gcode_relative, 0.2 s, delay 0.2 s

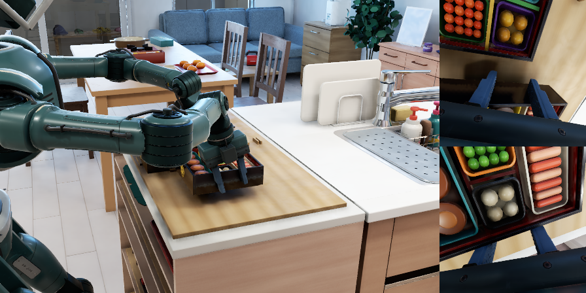R 533 -147 68, 25 -1 -97, 97 0 25, 50. L 535 60 69, 26 1 -97, 97 0 26, 50. Base. Camera 131 -1154 590, 32 87 -37, 94 -34 0

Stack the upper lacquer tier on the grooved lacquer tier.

T1 G91 G1 X-10.6 Y38.3 Z4.9
T2 G91 G1 X-10.4 Y38.8 Z4.9
